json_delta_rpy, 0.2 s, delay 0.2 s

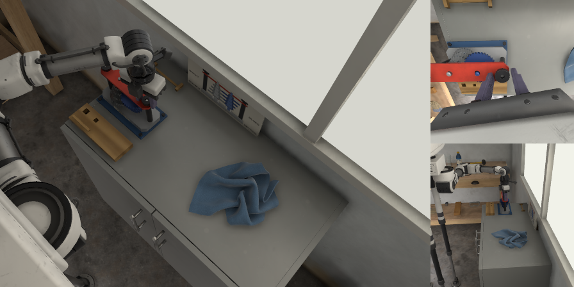R 638 193 144, 1 0 -100, 22 -97 0, 37. Base. Camera 292 -294 1081, 37 25 -90, 67 -73 7

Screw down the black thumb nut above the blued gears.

{"arm": {"position": {"x": 0.5, "y": 0.0, "z": -0.2}, "rotation": {"roll": -0.1, "pitch": 0.1, "yaw": 23.5}}}
